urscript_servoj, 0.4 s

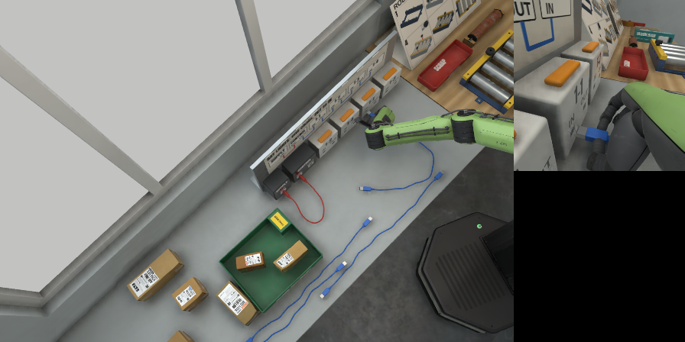R joints 5 42 56 -88 155, 282 -654 27, 12 -46 -88, -94 -34 5, 3, tips 18 33 106, 20 59 108, 7 44 63, -10 42 56. Torso joints 809. Base. Camera 747 -12 1621, 1 -36 -93, -92 35 -15
servoj([0.0891, 0.7317, 0.9824, -1.5427, 2.7032])
rq_move(247)
set_thumb([0.018, 0.033, 0.106])
set_index([0.020, 0.059, 0.108])
set_middle([0.007, 0.044, 0.063])
set_ring([-0.010, 0.042, 0.056])
set_torso([0.809])
set_base([0.000, 0.000, 0.0000])

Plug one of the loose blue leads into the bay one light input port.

servoj([0.0954, 0.7291, 0.9676, -1.5318, 2.7004])
rq_move(254)
set_thumb([0.020, 0.041, 0.102])
set_index([0.021, 0.049, 0.103])
set_middle([0.007, 0.045, 0.062])
set_ring([-0.010, 0.043, 0.055])
